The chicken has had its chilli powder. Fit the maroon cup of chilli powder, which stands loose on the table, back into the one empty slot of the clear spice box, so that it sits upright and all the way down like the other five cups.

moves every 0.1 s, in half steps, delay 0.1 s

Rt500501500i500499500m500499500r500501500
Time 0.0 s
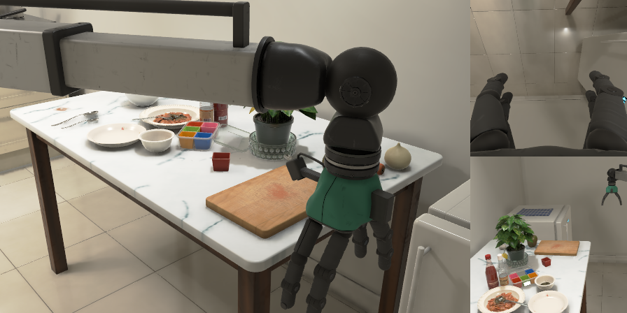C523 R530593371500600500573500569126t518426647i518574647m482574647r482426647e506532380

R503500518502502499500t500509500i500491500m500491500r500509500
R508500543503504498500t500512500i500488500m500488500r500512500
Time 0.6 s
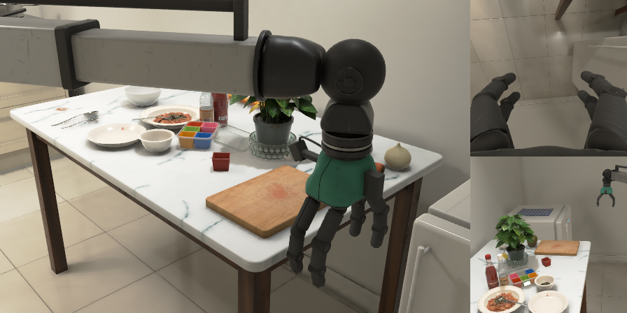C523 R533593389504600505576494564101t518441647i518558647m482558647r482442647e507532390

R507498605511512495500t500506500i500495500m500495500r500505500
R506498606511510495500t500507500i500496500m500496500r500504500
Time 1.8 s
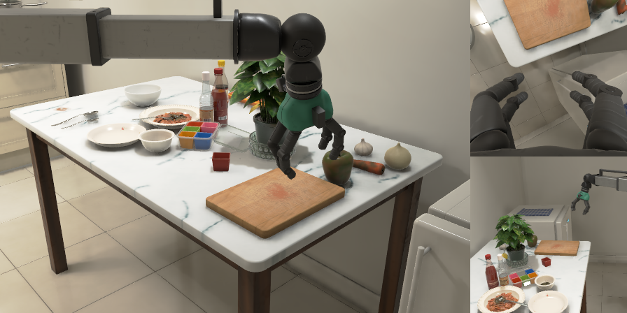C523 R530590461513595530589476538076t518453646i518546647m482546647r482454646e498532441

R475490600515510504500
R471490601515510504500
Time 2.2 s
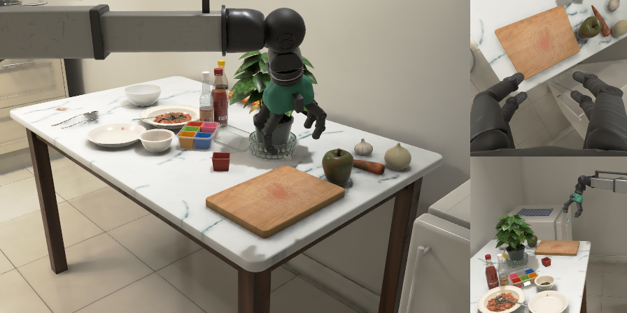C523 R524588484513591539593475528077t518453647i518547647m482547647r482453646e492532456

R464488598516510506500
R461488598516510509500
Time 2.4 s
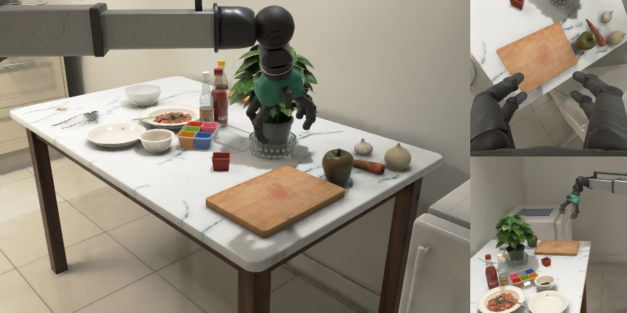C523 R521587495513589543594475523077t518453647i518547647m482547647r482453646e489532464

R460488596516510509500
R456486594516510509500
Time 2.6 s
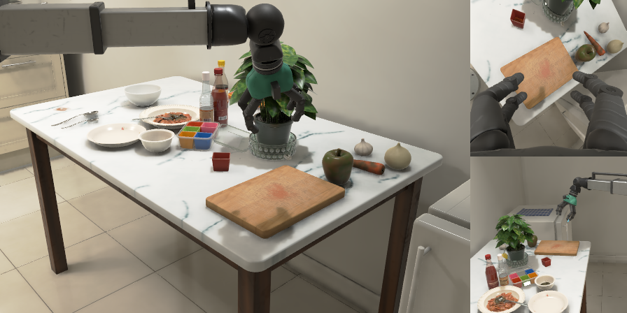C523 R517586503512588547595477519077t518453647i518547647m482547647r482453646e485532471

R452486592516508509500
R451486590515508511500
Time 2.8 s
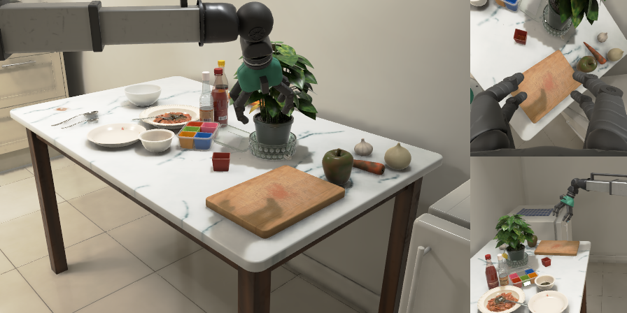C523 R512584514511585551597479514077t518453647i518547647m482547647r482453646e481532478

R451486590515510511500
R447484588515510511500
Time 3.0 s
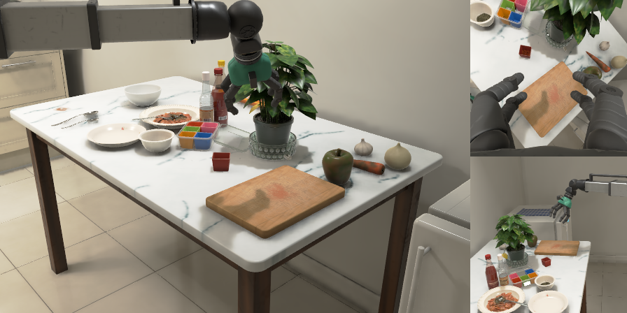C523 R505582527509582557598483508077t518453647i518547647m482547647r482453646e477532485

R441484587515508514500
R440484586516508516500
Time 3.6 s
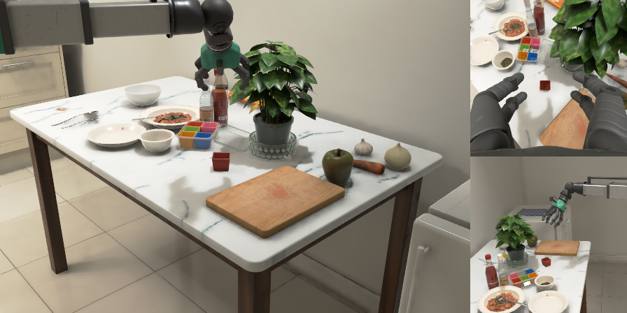C523 R488578553503574567600498498077t518453647i518547647m482547647r482453646e463532502

R487494516504502502500
R495498506
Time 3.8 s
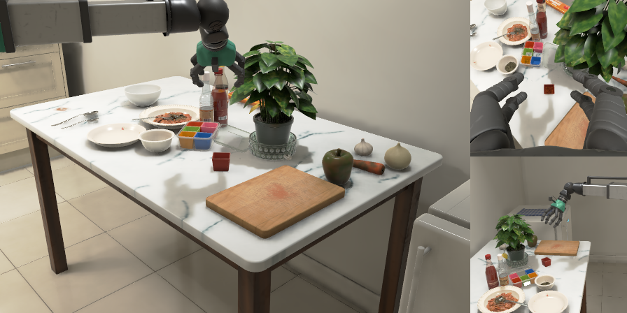C523 R485577556503573568600500497077t518453647i518547647m482547647r482453646e461532504

hold
hold
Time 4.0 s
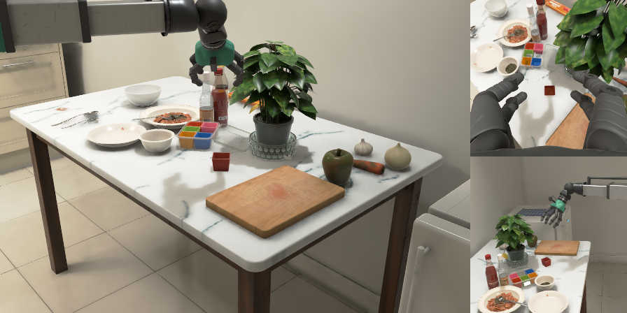C523 R485576556503572569600499496077t518453647i518547647m482547647r482453646e460532505

hold
R500504500
R500512500e503512500
R500522500e503522500
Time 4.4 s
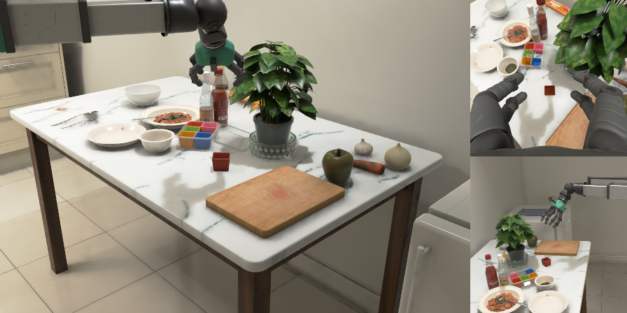C523 R485576556503572569600500496077t518453647i518547647m482547647r482453646e460532505

R500532500e503532500
R500542500e504538502
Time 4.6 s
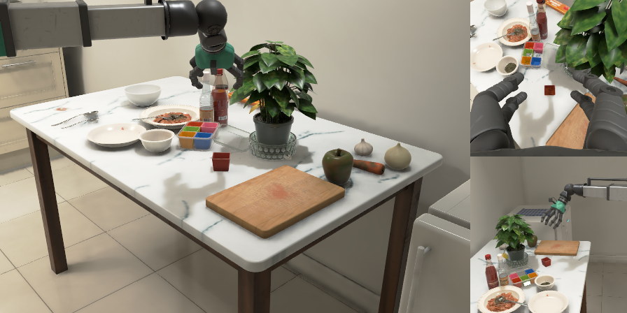C523 R485579556503572569600499496077t518453647i518547647m482547647r482453646e460534505

R500552500e503542505
R500556500e505544507
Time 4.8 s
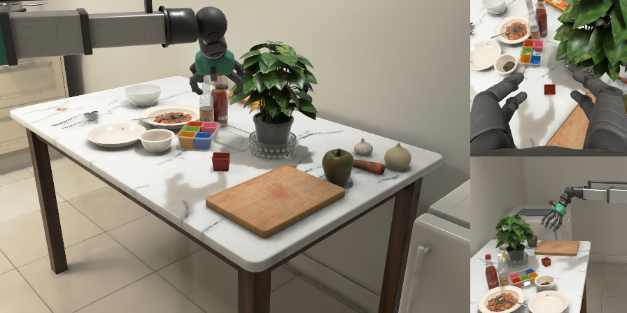C523 R485583556503572569600499496077t518453647i518547647m482547647r482453646e460539505

R500554500e503542505
R500552500e504542502
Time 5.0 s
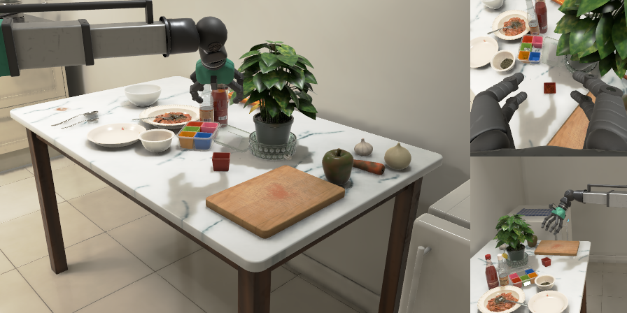C523 R485589556503573568600500496077t518453647i518547647m482547647r482453646e460544505

R500550500e503542500
R500548500e503542500
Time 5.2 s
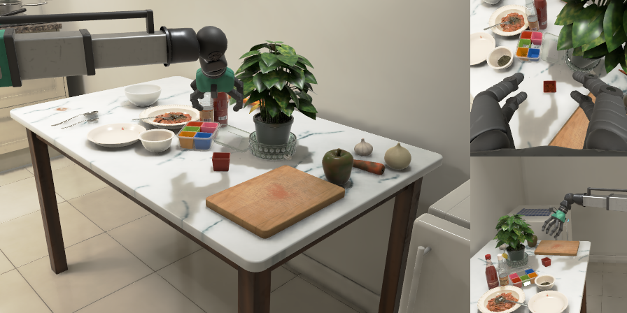C523 R485594556503574568600500496077t518453647i518547647m482547647r482453646e460549505

R500550500e504542502
R500550500e504542502
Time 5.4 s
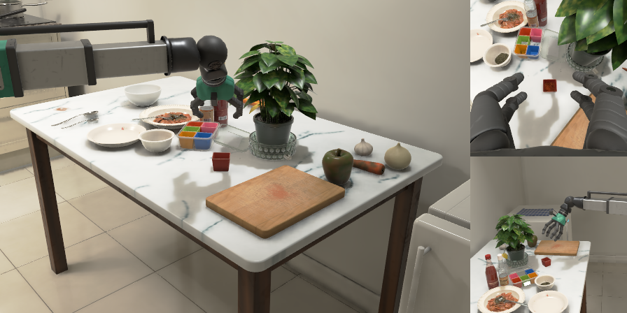C523 R485598556503574568600500496077t518453647i518547647m482547647r482453646e460554505

R500550500e503542500
R502550499e504542502
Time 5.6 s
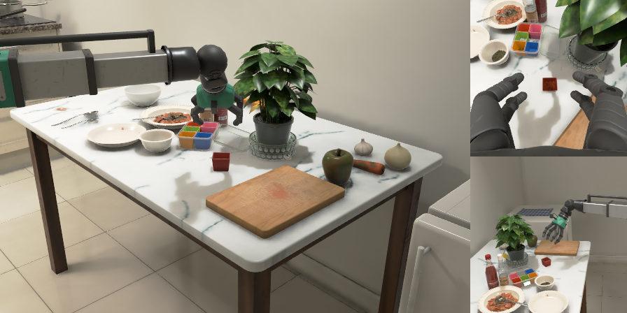C523 R485604556503574568600500496077t518453647i518547647m482547647r482453646e460559505

R500552500e504542502
R500550500e504542502
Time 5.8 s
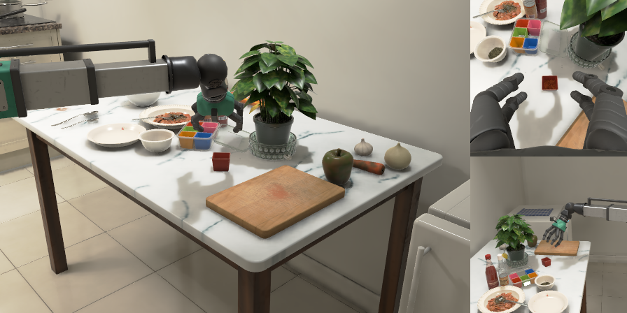C523 R485609556503574568600499496077t518453647i518547647m482547647r482453646e460564505

R500550500e503542500
R500550500e503542500
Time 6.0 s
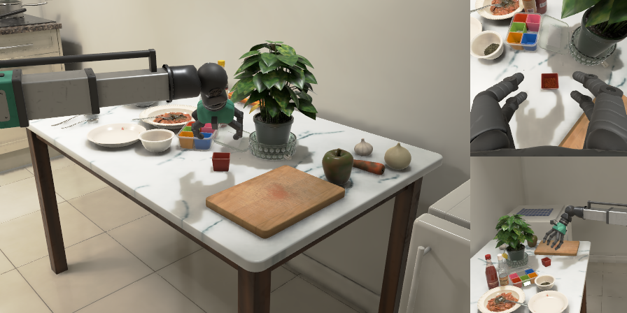C523 R485614556503574568600500496077t518453647i518547647m482547647r482453646e460569505

R500548500e503542500
R500544500e502542499
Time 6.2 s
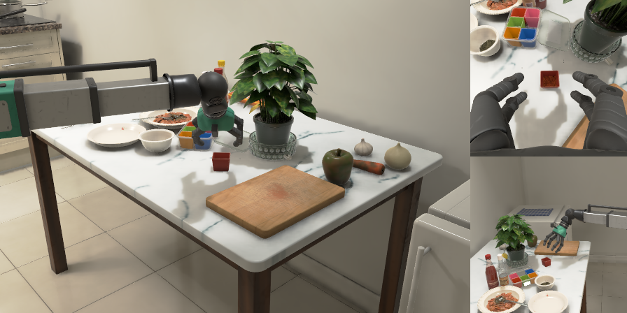C523 R485619556503574568600500496077t518453647i518547647m482547647r482453646e460574505

R500536500e502540496
R500524500e503526498
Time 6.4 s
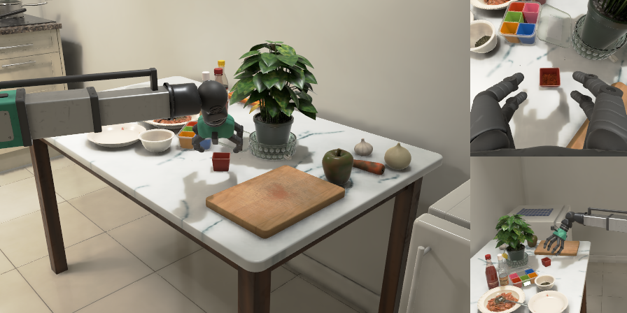C523 R485624556503573568600499496077t518453647i518547647m482547647r482453646e460579505

R500510500
hold
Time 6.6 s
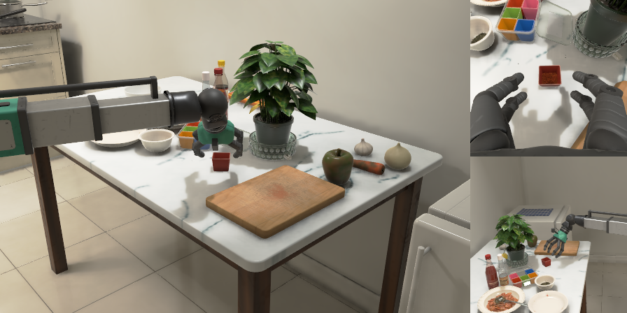C523 R485627556503572569600499496077t518453647i518547647m482547647r482453646e460582505

hold
hold
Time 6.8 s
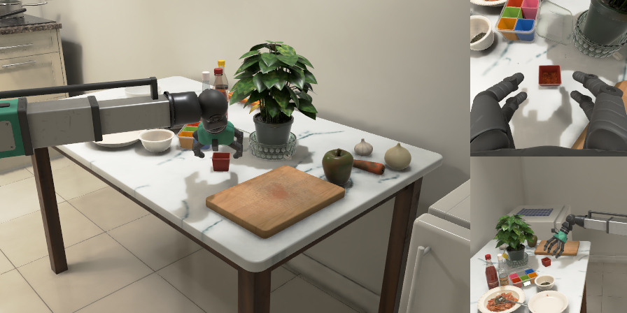C523 R485627556503572569600499496077t518453647i518547647m482547647r482453646e460582505

R501506516497500502500t500503500i500498500m500498500r500503500
R504510534494500502500t500506500i500495500m500495500r500506500
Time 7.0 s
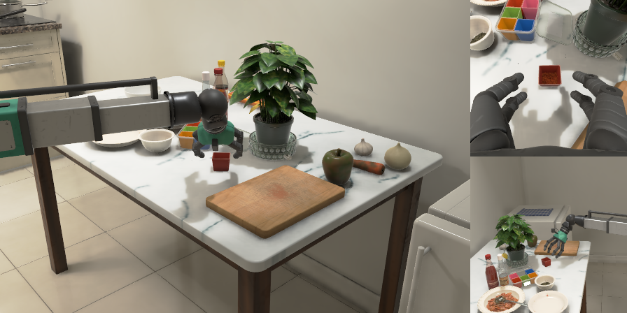C523 R485627556503572569600499496077t518453647i518547647m482547647r482453646e460582505

R507516544490500500500
R505518545486500500500t500504500i500495500m500495500r500505500
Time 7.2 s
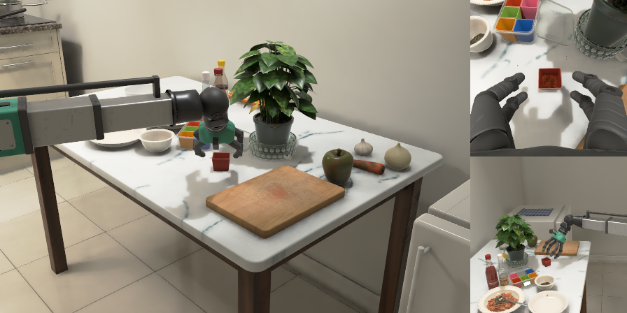C523 R485628560502574567600500496073t518456647i518545647m482545647r482455646e461582509

R502520538486500500500t500506500i500491500m500491500r500509500
R501518526487500502500t500501500i500498500m500498500r500501500
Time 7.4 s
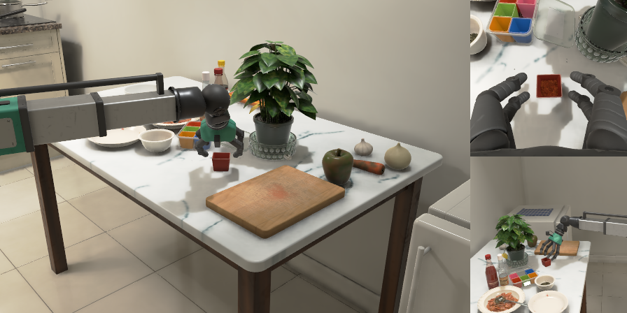C523 R486630565502578563600500496067t518459647i518542647m482542647r482459646e462582516

R501512516491500501500
R501508509493500500500
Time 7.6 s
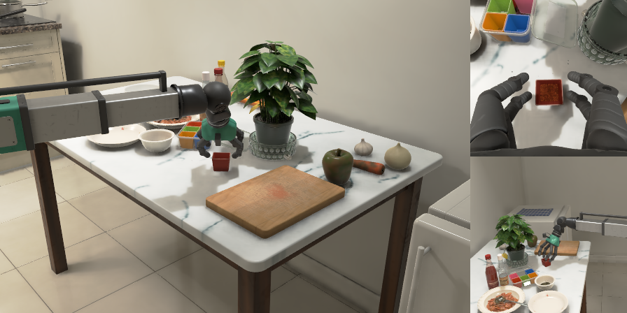C523 R486632568502581559600501496060t518462647i518538647m482538647r482463646e462582521

R500506503
hold
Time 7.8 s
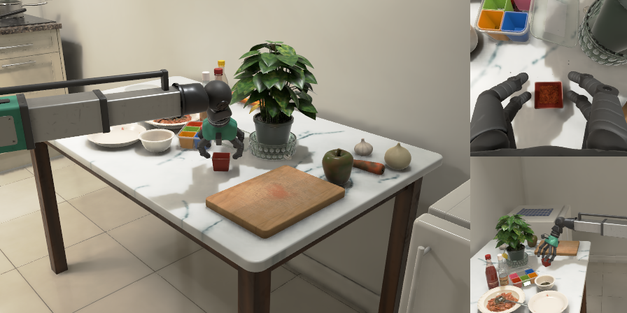C523 R486633569502582557600501496063t518460647i518539647m482539647r482461646e463582523

hold
R498500501
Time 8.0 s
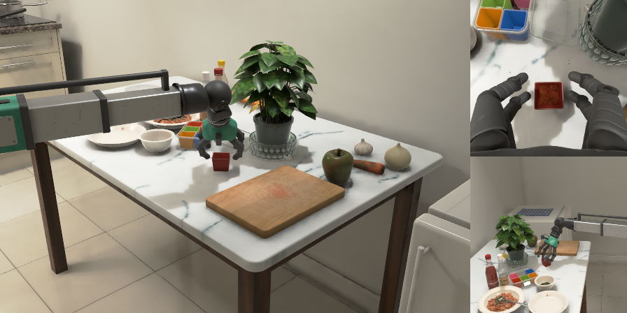C523 R486634569502583556600500496063t518460647i518540647m482540647r482460646e463583523

hold
hold
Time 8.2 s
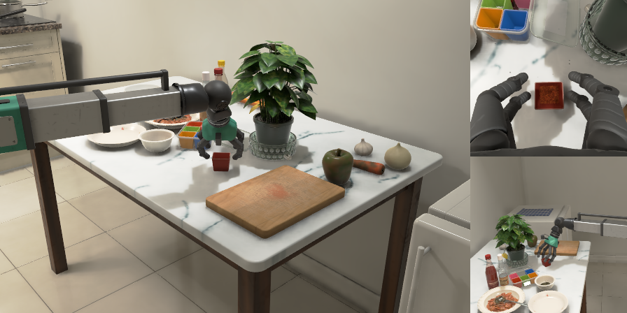C523 R486634569502583556600501496064t518460647i518540647m482540647r482460646e463583523

Rt500504500i500496500m500496500r500504500
Rt500505500i500495500m500495500r500505500
Rt500505500i500495500m500495500
Rt500505500i500495500m500495500r500505500
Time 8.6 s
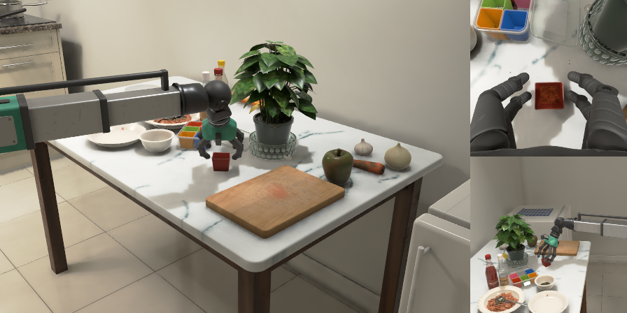C523 R486634569502583556600501496058t518463647i518537647m482537647r482462646e463583523

Rt500505500i500495500m500495500r500505500
Rr500505500
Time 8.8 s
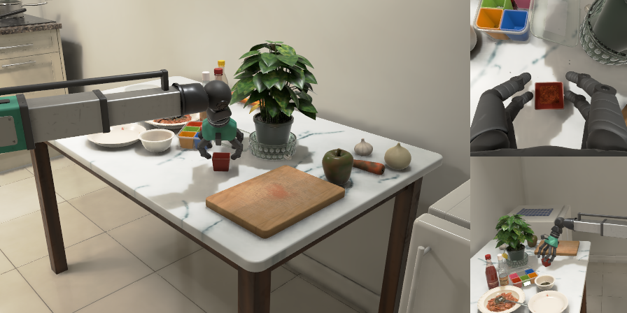C523 R486634569502583556600501496053t518465647i518535647m482535647r482465646e463583523

Rt500503499i500495499m500495499r500505499
Rt500505499i500491498m500491498r500508499
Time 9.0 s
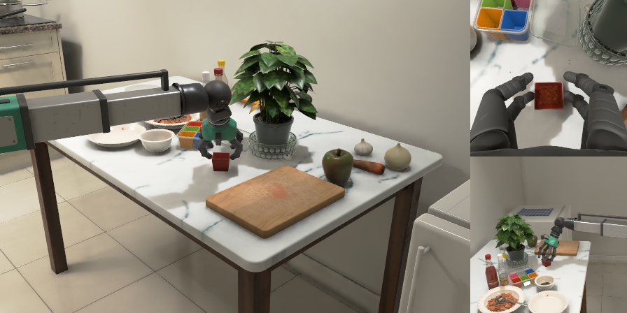C523 R486634569502583556600501496047t518469647i518532647m482532647r482468646e463583523

Rt500505499r500508499
Rt500499501i500502501m500499501r500501501
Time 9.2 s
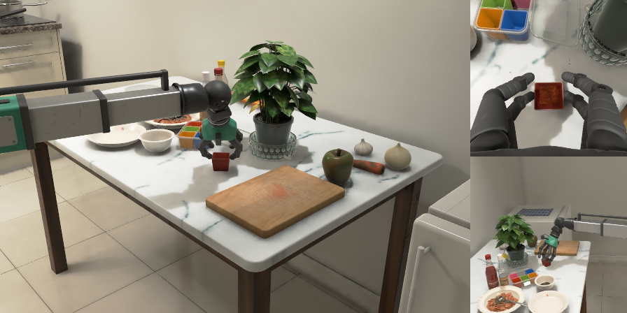C523 R486634569502583556600501496039t518472646i518527645m482531646r482468646e463583523

Rt500497501m500499501
Rr500502500
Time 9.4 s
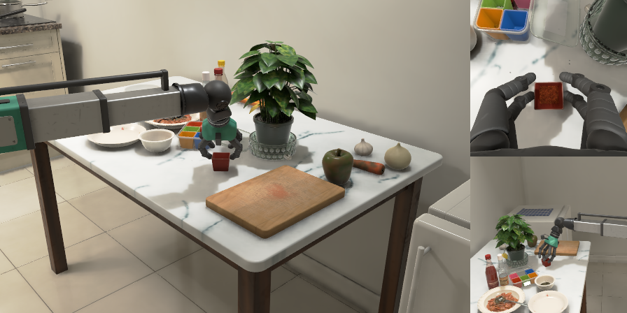C523 R486634569502583556600501496039t518472646i518527646m482532647r482468647e463583523

hold
R500498500
R500490500m500497499r500503500e501488502
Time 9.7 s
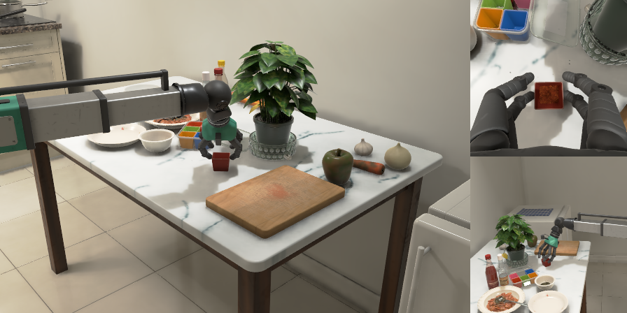C523 R486634569502583556600501496044t518470647i518530647m482532647r482468647e463583523

R500474500e501474502
R500458500r500504500e502462499
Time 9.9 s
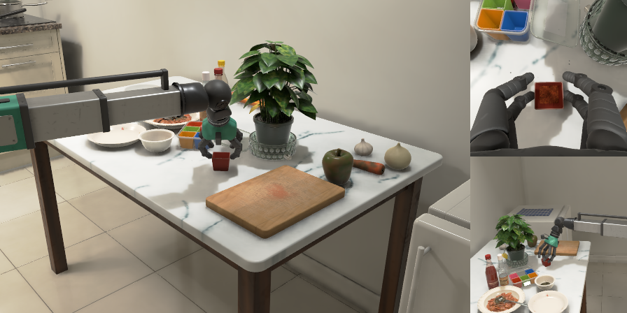C523 R486633569502583556600501496044t518470647i518530647m482532647r482468647e463582523

R500450500m500497499r500504499e500456497
R500448500e500456497
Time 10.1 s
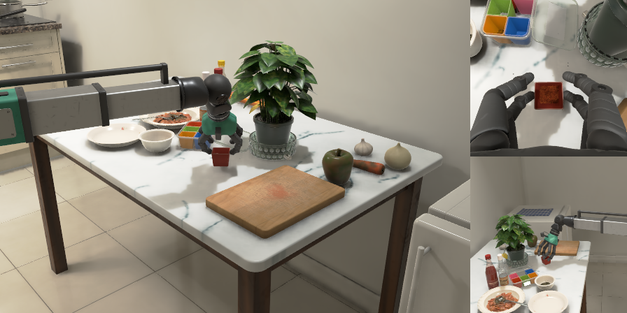C523 R486628569502583556600501496044t518470647i518530647m482532647r482468647e463577523

R500454500m500496499r500504499e500458500
R500466500r500504499e502462506
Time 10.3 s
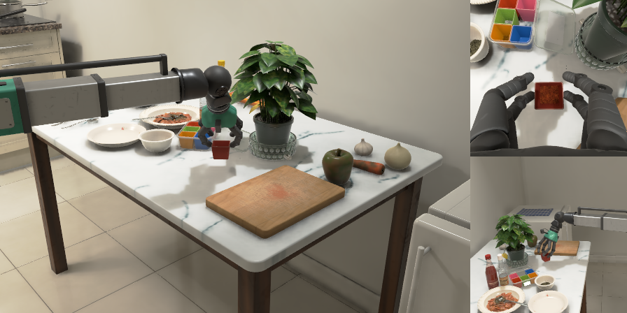C523 R486623569502582557600501496044t518470647i518530647m482532647r482469647e463572523

Re501482504
Rm500495499
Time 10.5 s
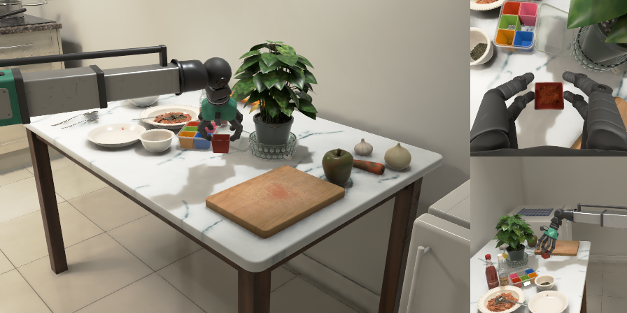C523 R486619569502583556600500496044t518470647i518530647m482532647r482469647e463568523

Rr500505499
R500500500
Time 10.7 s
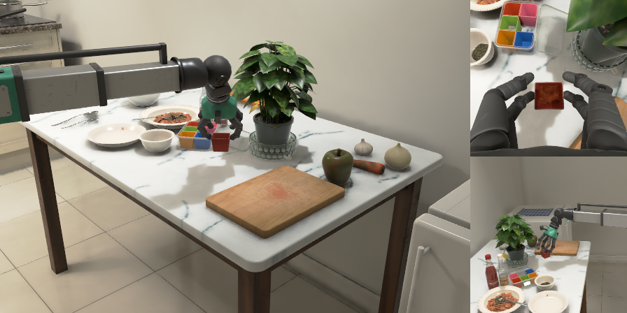C523 R486619569502583556600500496044t518470647i518530647m482532646r482469647e463568523

hold
R497500502m500494500
R481500511
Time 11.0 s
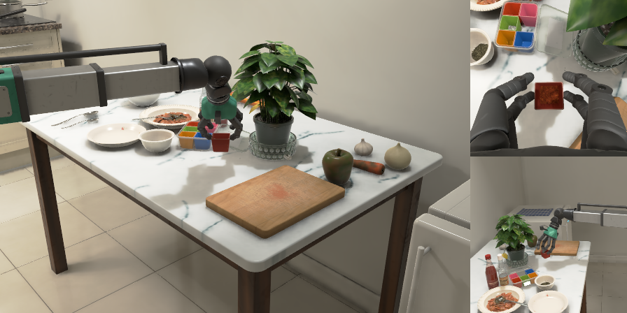C523 R486619569502583556600501496044t518470647i518530647m482532646r482469647e463568523

R463500524500502500500
R444500542500504500500m500494499r500506499
